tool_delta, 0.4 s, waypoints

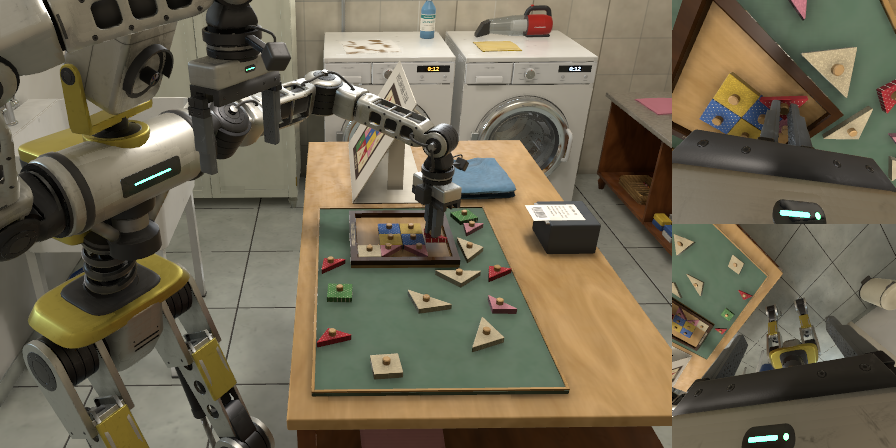R -123 305 771, 0 100 0, -56 0 -83, 110. L 211 687 1244, 0 100 0, 50 1 -87, 12. Base. Camera 743, 0 48 88, 100 1 0

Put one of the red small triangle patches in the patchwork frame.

R500500501 L497501510500500500488 B499500500
